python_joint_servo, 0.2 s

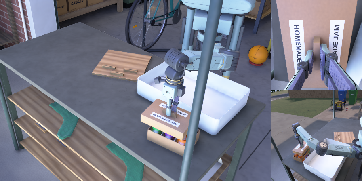R joints -25 108 80 60 78 107 67, 836 -76 151, 0 -1 -100, -96 27 0, 11. Torso joints 604. Base. Camera 1828 72 957, -78 -24 -58, -31 95 3
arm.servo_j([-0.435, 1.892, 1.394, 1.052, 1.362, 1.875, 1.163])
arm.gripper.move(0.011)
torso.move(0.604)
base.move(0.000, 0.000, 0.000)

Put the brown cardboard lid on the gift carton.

arm.servo_j([-0.462, 1.886, 1.403, 1.030, 1.375, 1.875, 1.210])
arm.gripper.move(0.008)
